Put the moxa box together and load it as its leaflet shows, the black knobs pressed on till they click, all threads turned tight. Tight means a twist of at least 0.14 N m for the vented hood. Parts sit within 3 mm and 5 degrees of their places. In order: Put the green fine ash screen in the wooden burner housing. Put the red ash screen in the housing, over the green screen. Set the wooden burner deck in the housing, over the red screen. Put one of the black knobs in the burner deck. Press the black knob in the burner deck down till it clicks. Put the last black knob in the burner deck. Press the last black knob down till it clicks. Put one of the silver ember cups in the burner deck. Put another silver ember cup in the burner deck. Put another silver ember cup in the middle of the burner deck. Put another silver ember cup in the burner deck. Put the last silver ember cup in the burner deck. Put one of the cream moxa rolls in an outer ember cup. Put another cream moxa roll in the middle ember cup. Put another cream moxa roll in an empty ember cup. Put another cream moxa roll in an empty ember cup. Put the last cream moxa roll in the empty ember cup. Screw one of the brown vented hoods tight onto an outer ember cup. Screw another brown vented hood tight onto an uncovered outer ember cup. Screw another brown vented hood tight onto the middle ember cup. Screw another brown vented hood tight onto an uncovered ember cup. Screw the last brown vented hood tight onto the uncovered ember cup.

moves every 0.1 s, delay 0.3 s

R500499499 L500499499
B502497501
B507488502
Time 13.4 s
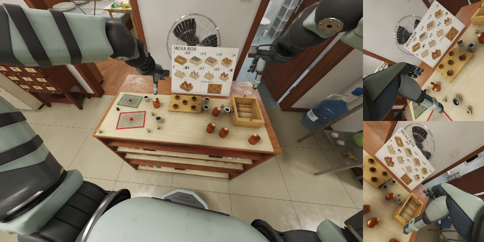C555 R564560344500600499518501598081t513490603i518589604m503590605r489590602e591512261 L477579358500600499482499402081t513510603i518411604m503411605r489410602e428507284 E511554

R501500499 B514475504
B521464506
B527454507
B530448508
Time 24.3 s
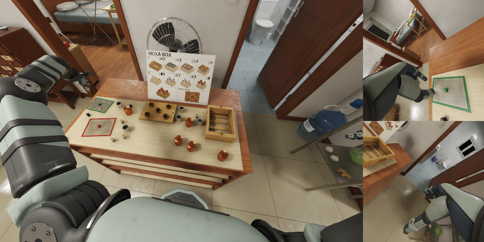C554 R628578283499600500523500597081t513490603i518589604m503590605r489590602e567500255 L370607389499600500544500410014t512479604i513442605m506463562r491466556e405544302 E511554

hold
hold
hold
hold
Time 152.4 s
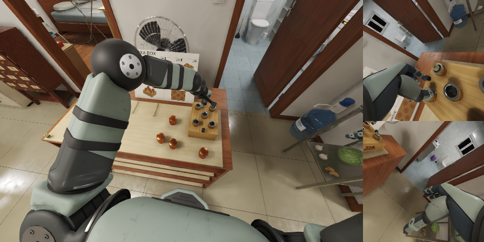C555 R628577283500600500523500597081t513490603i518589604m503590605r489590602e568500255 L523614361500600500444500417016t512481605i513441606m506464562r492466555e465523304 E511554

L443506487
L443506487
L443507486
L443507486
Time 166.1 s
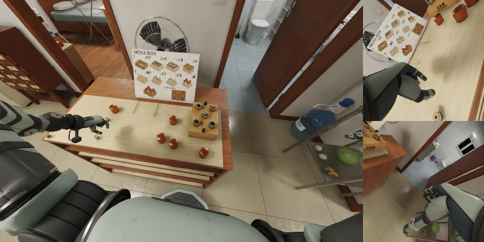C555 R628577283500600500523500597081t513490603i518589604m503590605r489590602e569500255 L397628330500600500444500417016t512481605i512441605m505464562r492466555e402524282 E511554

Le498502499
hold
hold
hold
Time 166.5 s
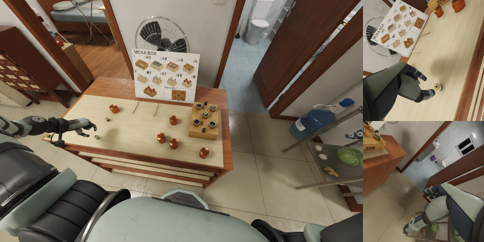C555 R628577283500600500523500597081t513490603i518589604m503590605r489590602e569500255 L386630328500600500444500417016t512481605i512441605m505464562r492466555e398528281 E511554

hold
L502499499
hold
L502499499
hold
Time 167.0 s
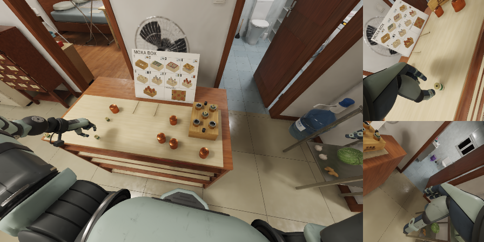C555 R628577283500600500523500597081t513490603i518589604m503590605r489590602e569500255 L386629328500600500445500417016t512481605i512441605m505464562r492466555e398528281 E511554

hold
hold
L501510499
L501520499
L501523499499500500500
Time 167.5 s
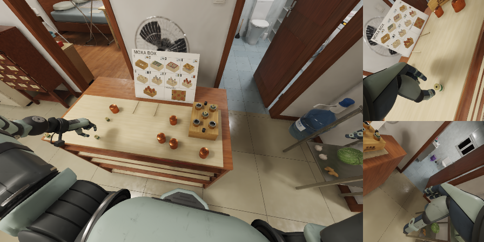C555 R628577283500600500523500597081t513490603i518589604m503590605r489590602e569500255 L386629328500600500444500417016t512481605i512441605m505464562r492466555e399528282 E511554

L500519499
L500511499
hold
hold
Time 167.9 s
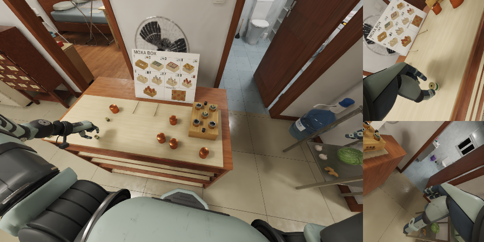C555 R628577283500600500523500597081t513490603i518589604m503590605r489590602e569500255 L387637328500600499444499417016t512481605i512441605m505464562r492466555e396533283 E511554

hold
Lt500498500i500501500
L501499500t500494500i500504500
hold
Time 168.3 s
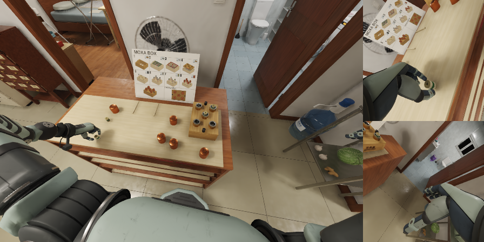C555 R628577283500600500523500597081t513490603i518589604m503590605r489590602e569500255 L386639328500600499445499417016t512481605i512441605m505464562r492466555e395534284 E511554

L501499499t500495500i500504500
Lt500495500i500504500
Lt500495500i500504500
Lt500495500i500505500
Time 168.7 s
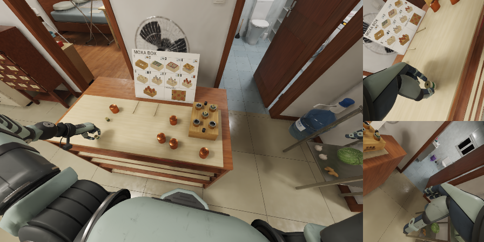C555 R628577283500600500523500597081t513490603i518589604m503590605r489590602e569500255 L386639328500600499444499417009t513476605i513444605m505464562r492466555e395534284 E511554

Lt500497499i500503499r500500499
L501497499m500500499r500500498
L503487499m500500498
L507475499
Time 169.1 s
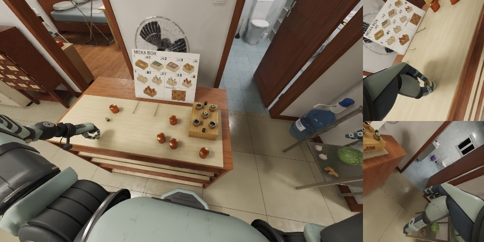C555 R628577283500600500523500597081t513490603i518589604m503590605r489590602e569500255 L387639328500600499444499417005t512473605i513446606m505464562r492466555e395534284 E511554

L521467500501500500500
L536465501
L548473502
L553484502
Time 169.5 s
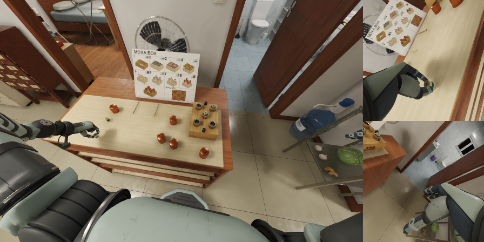C555 R628577283500600500523500597081t513490603i518589604m503590605r489590602e569500255 L389632328500600499445499417006t512473605i513446605m505464560r492466554e400527283 E511554

L556492502
L555493503e528483505
L556493503t501497499i500502500m500500499r500499499
L556492502
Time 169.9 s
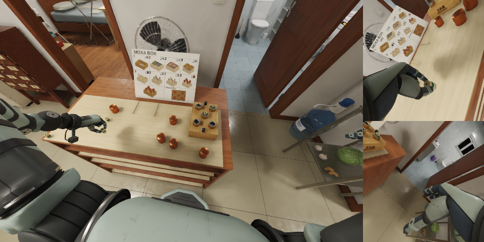C555 R628577283500600500523500597081t513490603i518589604m503590605r489590602e568500255 L408623330499600500445500417005t512473605i513446605m505464560r492466554e413516285 E511554

L557492502
L556492502
L556493502
L556493502
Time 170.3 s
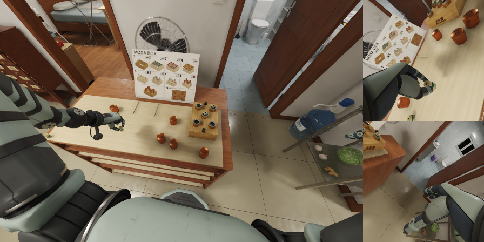C555 R628577283500600500523500597081t513490603i518589604m503590605r489590602e569500255 L435620331499600500445499417005t513473604i513446606m505463560r492465553e427510287 E511554

L556492503
L556492503501500499500
L556492502
L556492502
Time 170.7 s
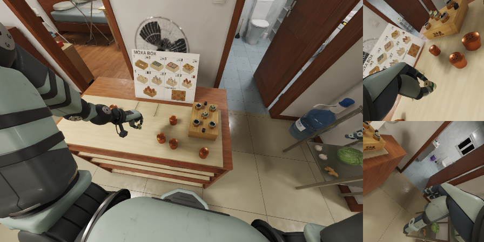C555 R628577283500600500523500597081t513490603i518589604m503590605r489590602e568500255 L455618332499600500445499417005t513473604i513446606m505463559r492465553e445506288 E511554

L556492502
L556493502e535501486
L556493502e518500490
L554492503500500499500e507500496
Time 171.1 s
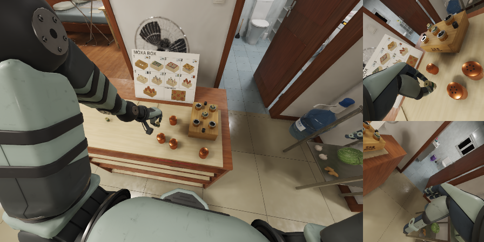C555 R628577283500600500523500597081t513490603i518589604m503590605r489590602e568500255 L478615334499600500445500417005t513473604i513446606m505463559r492465553e466505283 E511554

L554492503e504503502
L555494503e504506509
L555496502e506510514
L555497502e508515518
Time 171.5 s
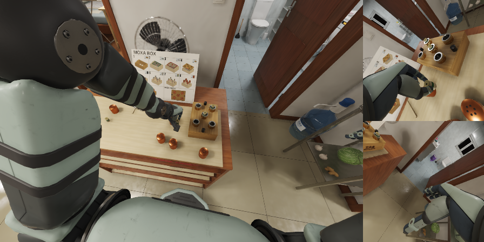C555 R628577283500600500523500597081t513490603i518589604m503590605r489590602e568500255 L501612335499600500445500417005t513473604i513446606m505463559r492465553e471505281 E511554

L554498502t500498500e512518519
L552499502e517520518
L541501501e517519514
L528502500t500496499i501504499e514514508
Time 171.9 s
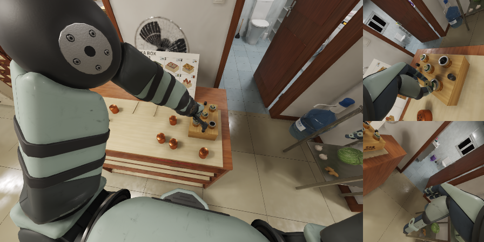C555 R628577283500600500523500597081t513490603i518589604m503590605r489590602e568500255 L525611337499600500445499417005t513473604i513446606m505463559r492465553e474511287 E511554

L513501500
hold
L498499499
L498499499
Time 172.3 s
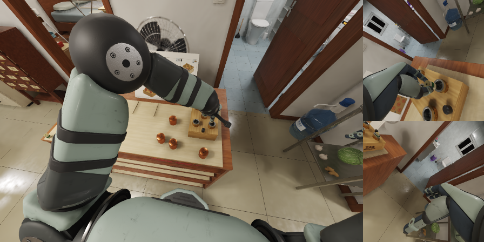C555 R628577283500600500523500597081t513490603i518589604m503590605r489590602e567500255 L541612337499600500445500417005t512473605i513447605m505463559r492465553e480516290 E511554

hold
hold
L498500499
hold
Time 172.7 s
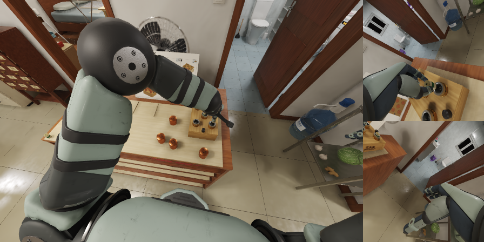C555 R628577283500600500523500597081t513490603i518589604m503590605r489590602e568500255 L541611337500600500444500417005t512473605i513447605m505463559r492465553e480516290 E511554

hold
hold
L498505499502500498500
L497510499504500497500e498507509
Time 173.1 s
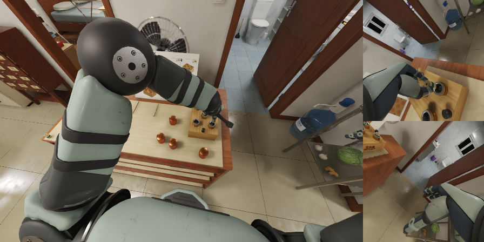C555 R628577283500600500523500597081t513490603i518589604m503590605r489590602e568500255 L541612337500600500444500417005t512473605i513447605m505463559r492465553e480516290 E511554

L497514499e497511514
L498514499e499512513
L499514499e502512511
L499513499501500500500e501511509
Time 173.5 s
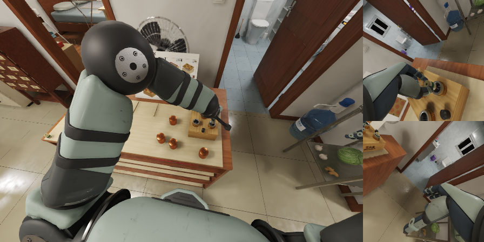C555 R628577283500600500523500597081t513490603i518589604m503590605r489590602e568500255 L540615337502600503444504417005t512473605i513447605m505463559r492465553e479518294 E511554

L499508499
hold
hold
hold
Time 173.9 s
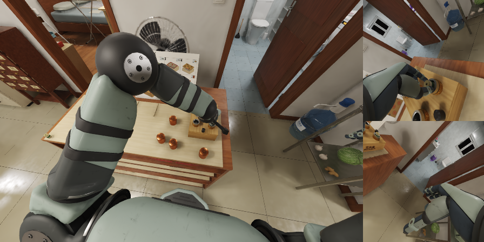C555 R628577283500600500523500597081t513490603i518589604m503590605r489590602e568500255 L540620337502600504444505417005t512473605i513447605m505463559r492465553e479522297 E511554

Lt501497499i500502499
L499499499t500499500i500501500
Lt500501500i500499500
hold
Lt500501500i500499500
Lt500501500i500499500
L498498500t500503500i500497500
L498496500t500507500i500495500m500500501r500500501
L496487500m500500502r500501502
L490479500499500500500i499498500
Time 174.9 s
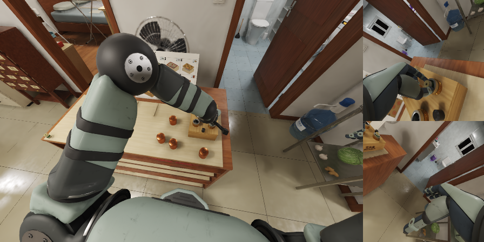C555 R628577283500600500523500597081t513490603i518589604m503590605r489590602e568500255 L540620337502600504444505417008t512475605i513445605m505464559r492465553e479522297 E511554

L471482503497500501500m500500502
L452493506496500502500t501500500r500500501
L442501508
L440503508499500501500
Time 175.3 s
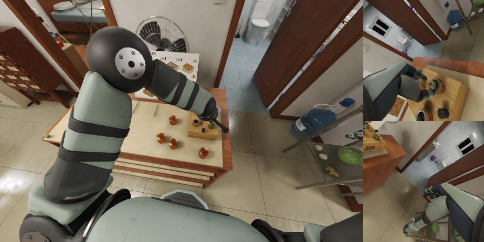C555 R628577283500600500523500597081t513490603i518589604m503590605r489590602e567500255 L537615338502600503444504417016t512481605i513440605m505464561r492466554e473517296 E511554

L442504507
L442504507
L442505507
L441506508
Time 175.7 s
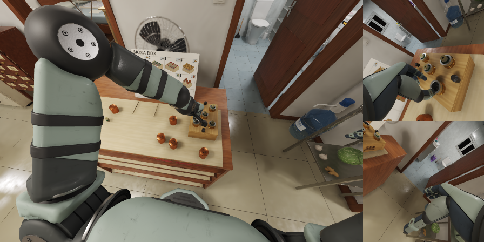C555 R628577283500600500523500597081t513490603i518589604m503590605r489590602e568500255 L514615341500600500444500417016t513481605i513440605m505464562r492466555e456514297 E511554

L441507508
L441507507e449511496
L442507507e450512492
L442507507e454513489
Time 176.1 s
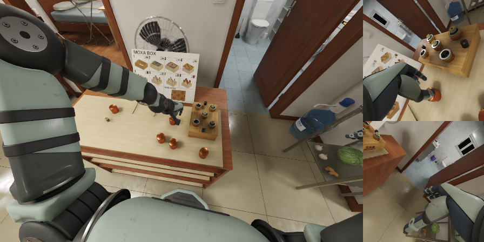C555 R628577283500600500523500597081t513490603i518589604m503590605r489590602e568500255 L487617345500600500444500417016t513481605i513440605m505464562r492466555e435516297 E511554

L442507507e459513486
L442506507e462513484
L442506507e466514484
L442506507e469514484
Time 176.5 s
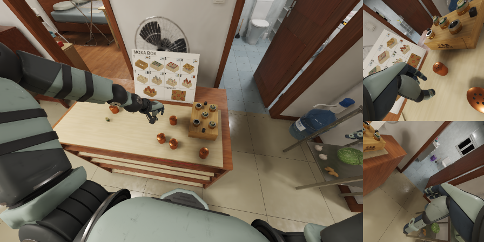C555 R628577283500600500523500597081t513490603i518589604m503590605r489590602e569500255 L467620348500600500444500417016t513481605i513440605m505464562r492466555e415521292 E511554

L443507507e474514486
L442507507e478514487
L442507507e481514489
L443506507e484515492
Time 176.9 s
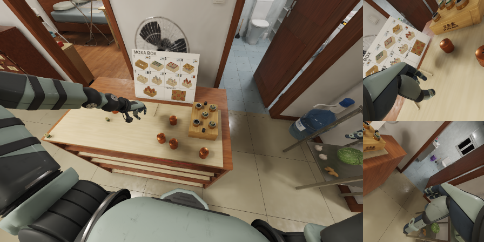C555 R628577283500600500523500597081t513490603i518589604m503590605r489590602e569500255 L443623351500600500444500417016t513481605i513440605m505464562r492466555e402527285 E511554

L443506507e486515495
L443506507e488517497
L443506507e489519500
L446506507e491520502
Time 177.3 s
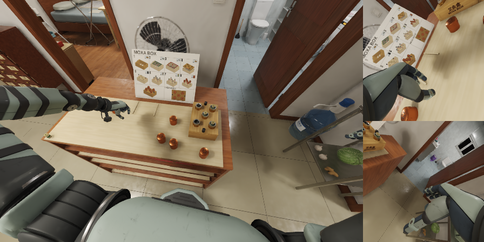C555 R628577283500600500523500597081t513490603i518589604m503590605r489590602e569500255 L419626354501600500444501417016t513481605i513440605m505464562r492466555e395533281 E511554

L455505505500499501500e493518503
L469503503
L484500501
hold
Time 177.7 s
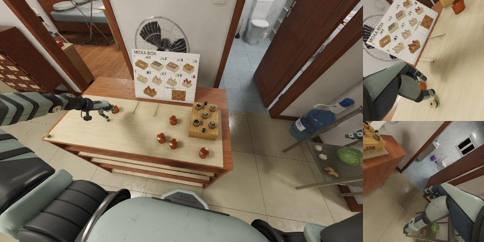C555 R628577283500600500523500597081t513490603i518589604m503590605r489590602e569500255 L396629358500600500444500417016t513481605i513440605m505464562r492466555e391541281 E511554

hold
hold
hold
hold
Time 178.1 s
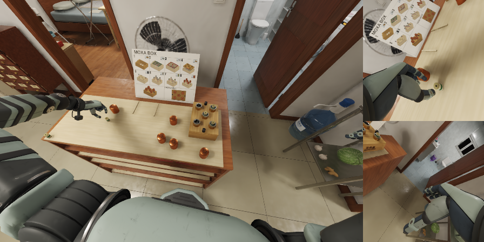C555 R628577283500600500523500597081t513490603i518589604m503590605r489590602e569500255 L389630358500600500445500417016t513481605i513440605m505464562r492466555e390542282 E511554

L502499499
L503498499
hold
hold
hold
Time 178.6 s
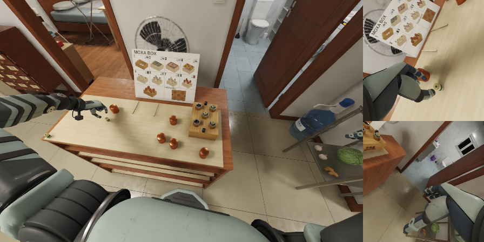C555 R628577283500600500523500597081t513490603i518589604m503590605r489590602e569500255 L390630358500600500445500417016t513481605i513440605m505464562r492466555e390542282 E511554

L500510499
L500520499
L500523499
L501519500
L501511499500500500500
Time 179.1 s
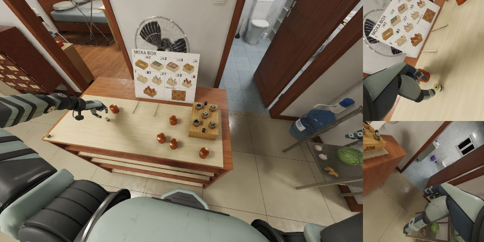C555 R628577283500600500523500597081t513490603i518589604m503590605r489590602e569500255 L390632359500600500445500417016t513481605i513440605m505464562r492466555e390545283 E511554

hold
hold
hold
hold
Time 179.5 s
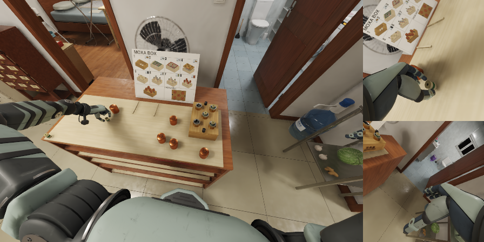C555 R628577283500600500523500597081t513490603i518589604m503590605r489590602e569500255 L390639359500600500445500417016t513481605i513440605m505464562r492466555e390548284 E511554

L500499499t500496500i500504500
Lt500494500i500506500
Li500506500
Lt500495500i501506500
Lt500495500i501506500
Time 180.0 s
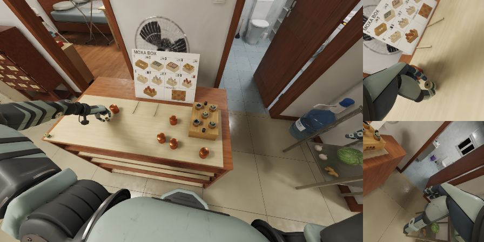C555 R628577283500600500523500597081t513490603i518589604m503590605r489590602e569500255 L390639359500600500445500417013t513479605i513442606m505464562r492466555e390548285 E511554

Lt500495500i501506500
Lt500497499i500504499m500500499
Lm500500498r500500499
L502492499r500500498
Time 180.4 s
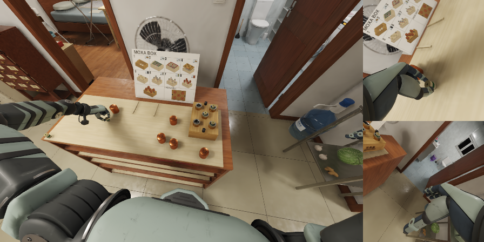C555 R628577283500600500523500597081t513490603i518589604m503590605r489590602e569500255 L390639359500600500445500417006t513474605i513448606m505464562r492466555e390548285 E511554

L504480499m500500498
L515469500
L530464501
L544468502
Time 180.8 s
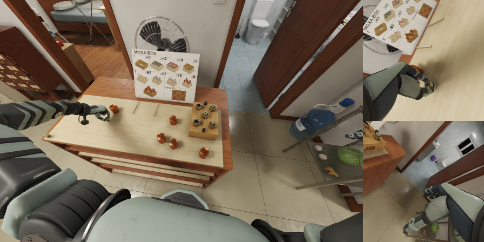C555 R628577283500600500523500597081t513490603i518589604m503590605r489590602e569500255 L390637359500600500445500417006t513475605i513449606m505463561r492466554e390546284 E511554

L553480503e513479503
L558489503
L558492503
L557492503
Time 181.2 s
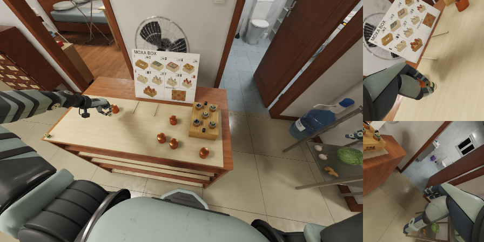C555 R628577283500600500523500597081t513490603i518589604m503590605r489590602e569500255 L403624360500600500445500417006t513475605i513449606m505463560r492466553e395535283 E511554

L558492503
L558492503
L558492504
L558492504
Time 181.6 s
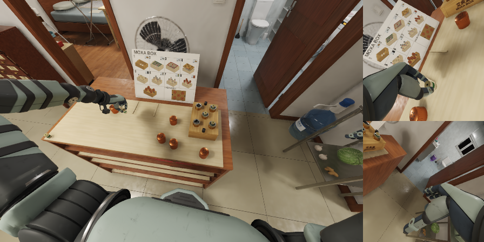C555 R628577283500600500523500597081t513490603i518589604m503590605r489590602e569500255 L431621362499600500445499417006t513475605i513449606m505463560r492466553e403529288 E511554

L557492503
L557492503e531494517
L557492503
L557492504
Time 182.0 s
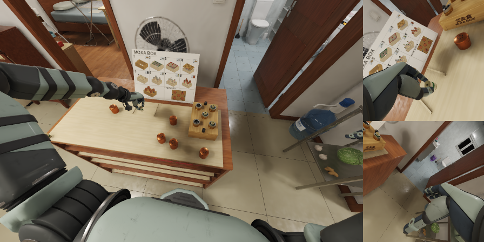C555 R628577283500600500523500597081t513490603i518589604m503590605r489590602e568500255 L452619363499600500445499417006t513475605i513449606m505463560r492466553e415524295 E511554

L557492504
L558492503
L558492503501500499500
L557492503
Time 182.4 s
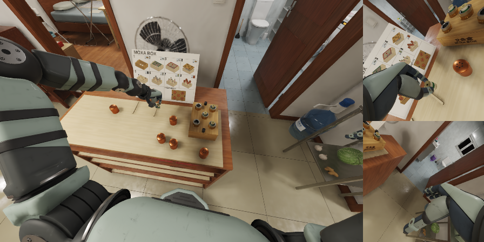C555 R628577283500600500523500597081t513490603i518589604m503590605r489590602e568500255 L475616365499600499445499417006t513475605i513449606m505463560r492466553e430522302 E511554

L556492503
L555493503
L555495503
L549496503
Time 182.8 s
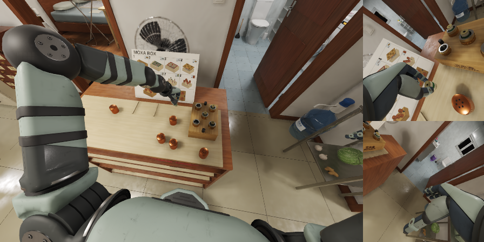C555 R628577283500600500523500597081t513490603i518589604m503590605r489590602e568500255 L499613367500600500445500417006t513475605i513449606m505463560r492466553e448522305 E511554

L538498502
L523499501
hold
hold
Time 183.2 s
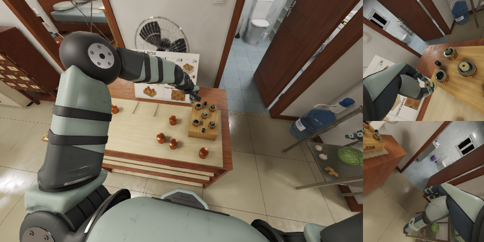C555 R628577283500600500523500597081t513490603i518589604m503590605r489590602e568500255 L521611369500600500445500417006t513475605i513449606m505463560r492466553e464526306 E511554

hold
hold
hold
hold
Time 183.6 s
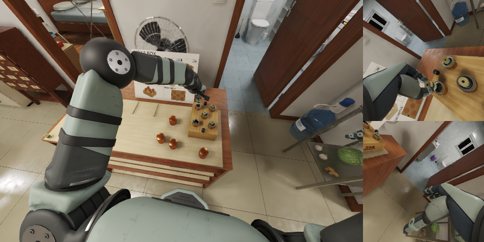C555 R628577283500600500523500597081t513490603i518589604m503590605r489590602e568500255 L525611369500600500445500417006t513475605i513449606m505463560r492466553e466527306 E511554

L498500499
L497500499
hold
hold
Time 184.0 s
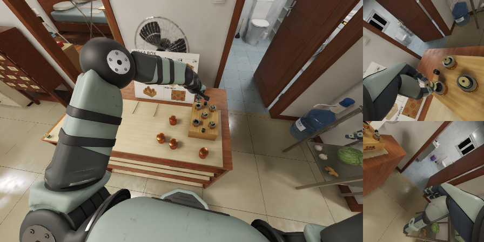C555 R628577283500600500523500597081t513490603i518589604m503590605r489590602e568500255 L525611369500600500445500417006t513475605i513449606m505463560r492466553e466527306 E511554

hold
L500505500
L501512501500500499500
L500515501
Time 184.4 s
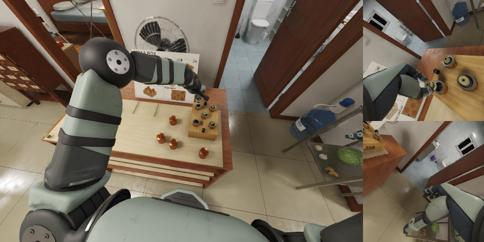C555 R628577283500600500523500597081t513490603i518589604m503590605r489590602e568500255 L525612369500600500445500417006t513475605i513449606m505463560r492466553e466527306 E511554

L499513500501500499500
L499512499
L499511498
L499507499
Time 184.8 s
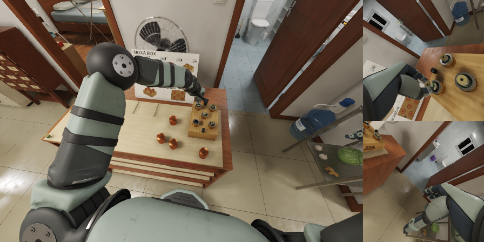C555 R628577283500600500523500597081t513490603i518589604m503590605r489590602e568500255 L525617369501600500445501417006t513475605i513449606m505463560r492466553e466530308 E511554

hold
hold
hold
Lt500498500i500501500
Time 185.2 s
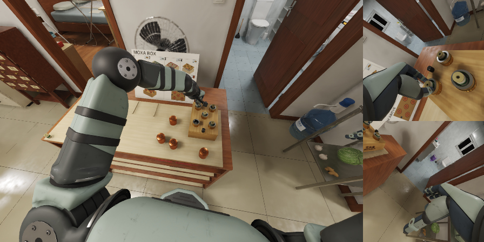C555 R628577283500600500523500597081t513490603i518589604m503590605r489590602e568500255 L525620369501600501445501417006t513475605i513449606m505463560r492466553e467532309 E511554

L499498499t500501500i500501500
Li500499500
Lt500501500
Lt500501500i500498500
Lt500501500
Lt500505500i499495500
